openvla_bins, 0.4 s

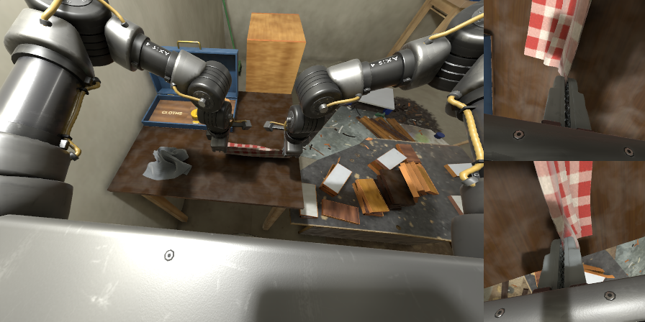R 165 -37 607, 2 34 94, 9 -94 34, 3. L -67 -55 619, 1 34 94, -9 94 -34, 2. Head 5 58. Camera 586, 0 -53 -85

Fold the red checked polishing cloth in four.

127 151 137 145 129 127 12 127 151 138 145 130 127 12 128 128
